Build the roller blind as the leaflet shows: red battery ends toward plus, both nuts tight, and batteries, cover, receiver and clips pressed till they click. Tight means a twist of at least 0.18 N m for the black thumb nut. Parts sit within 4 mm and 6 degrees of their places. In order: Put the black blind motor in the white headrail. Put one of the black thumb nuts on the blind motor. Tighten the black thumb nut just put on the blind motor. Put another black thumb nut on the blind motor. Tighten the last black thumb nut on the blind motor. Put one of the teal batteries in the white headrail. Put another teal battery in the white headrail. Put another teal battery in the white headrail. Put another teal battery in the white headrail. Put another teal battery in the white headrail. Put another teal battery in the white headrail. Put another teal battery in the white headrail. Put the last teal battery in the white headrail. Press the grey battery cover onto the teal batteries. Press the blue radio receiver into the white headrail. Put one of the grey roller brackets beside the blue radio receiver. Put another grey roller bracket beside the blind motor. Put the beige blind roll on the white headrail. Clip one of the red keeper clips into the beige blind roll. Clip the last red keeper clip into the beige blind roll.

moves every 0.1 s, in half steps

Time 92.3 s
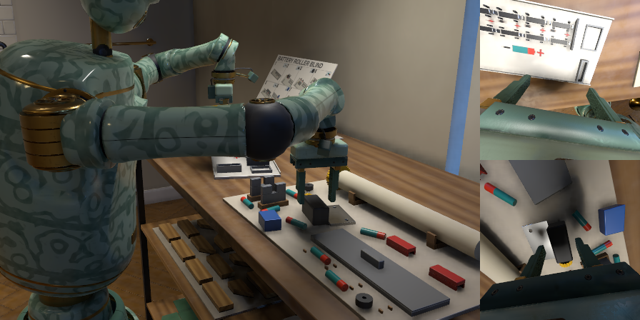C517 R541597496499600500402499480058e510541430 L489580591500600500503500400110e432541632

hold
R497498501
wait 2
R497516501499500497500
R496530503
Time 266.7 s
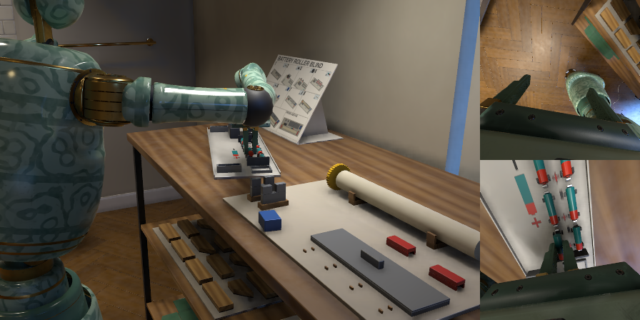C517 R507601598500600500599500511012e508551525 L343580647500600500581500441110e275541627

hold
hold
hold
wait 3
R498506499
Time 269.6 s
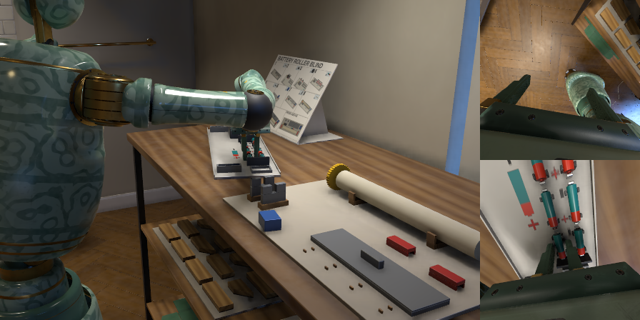C517 R507604598500600501599500511022e508553524 L343580647500600500581500441110e275541627

R512456465500518500500
R523464433500534500506
R534474400500550500500
R539480382499560502500
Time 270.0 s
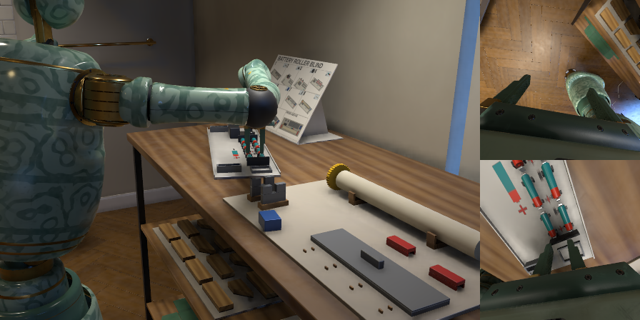C517 R511596585501600501599500489028e511549512 L343580647500600500581500441110e275541627

R542486372499566502500
R542490368499568502500
R543492366500568500500
R545492367498568499500
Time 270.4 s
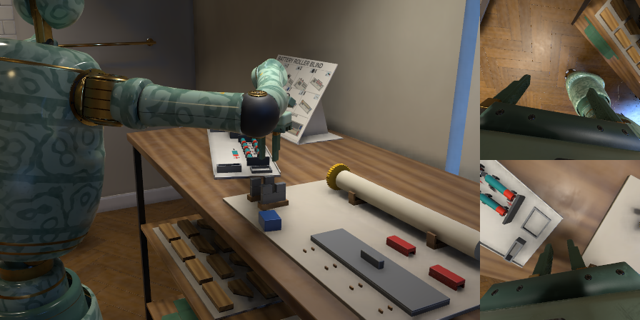C517 R520594559500600502583501444028e509548486 L343580647500600500581500441110e275541627

R545494367497570501500
R543496366499570502500
R543496366499568502500
R545496367498568499500
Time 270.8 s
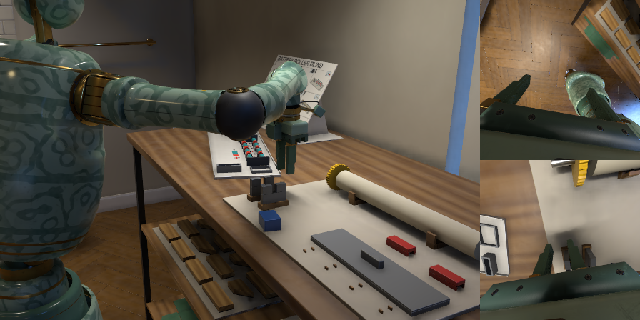C517 R529593531500600501546501411028e499542464 L343580647500600500581500441110e275541627

R544498369498568499500
R544500369500568500500
R544498369500568500500e450484446
R544498369499568502500
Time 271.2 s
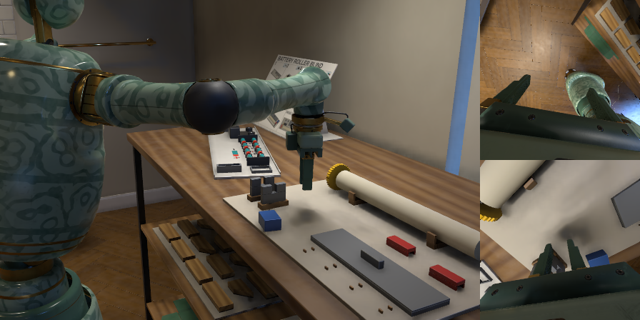C517 R539593504500600501498501400028e488537450 L343580647500600500581500441110e275541627

R544500369499566502500
R544502369498566499500
R544504369498568499500
R544504369498568499500e491506491
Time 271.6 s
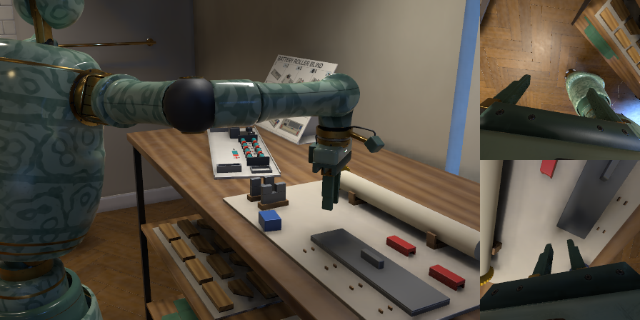C517 R548593476500600501451501413028e482535445 L343580647500600500581500441110e275541627

R543506373498566499500
R542506380498562499500
R536508395498554499500
R530510416498544499500
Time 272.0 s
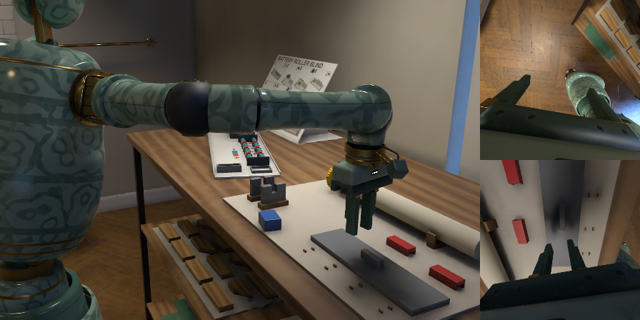C517 R556595451500600501418501443028e483536446 L343580646500600500581500441110e275541627

R521510441498532499500
R513510464498520499500
R509506484
hold
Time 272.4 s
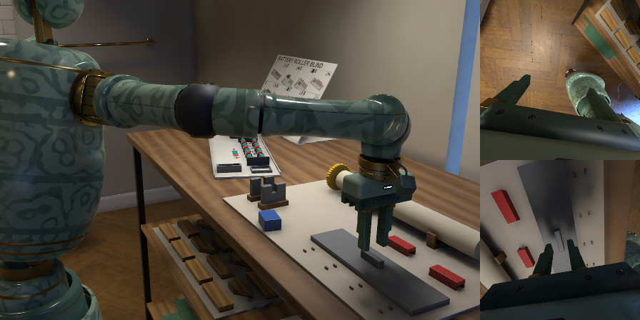C517 R559597442500600501410501457028e487538449 L343580646500600500581500441110e275541627

hold
hold
hold
hold
hold
